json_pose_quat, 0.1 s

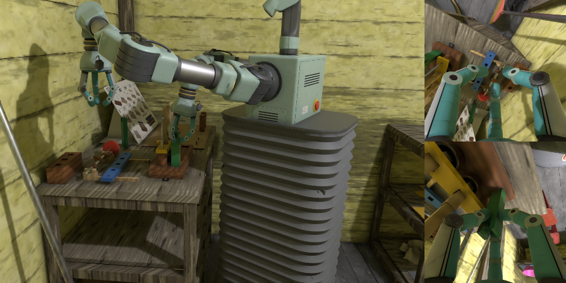R 323 231 906, 14 15 -98, -87 50 -5, 18, tips 0 -18 146, 13 7 145, -15 8 146. L 429 479 1059, 0 0 -100, 2 100 0, 27, tips 0 22 147, 19 -11 146, -19 -11 147. Base. Camera -449 1154 1253, 54 -80 -29, -82 -56 3
{"right": {"position": [0.323, 0.231, 0.906], "rotation": [0.101, -0.500, 0.860, 0.028], "gripper": 0.018, "thumb": [0.000, -0.018, 0.146], "index": [0.013, 0.007, 0.145], "middle": [-0.015, 0.008, 0.146]}, "left": {"position": [0.429, 0.479, 1.059], "rotation": [0.003, -0.010, -1.000, -0.001], "gripper": 0.027, "thumb": [0.000, 0.022, 0.147], "index": [0.019, -0.011, 0.146], "middle": [-0.019, -0.011, 0.147]}, "base": [0.000, 0.000, 0.000]}

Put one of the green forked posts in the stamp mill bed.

{"right": {"position": [0.322, 0.230, 0.899], "gripper": 0.003, "thumb": [-0.001, -0.004, 0.139], "index": [0.004, 0.001, 0.140], "middle": [-0.001, -0.006, 0.136]}, "left": {"thumb": [0.000, 0.021, 0.147], "index": [0.018, -0.011, 0.146], "middle": [-0.020, -0.011, 0.147]}}
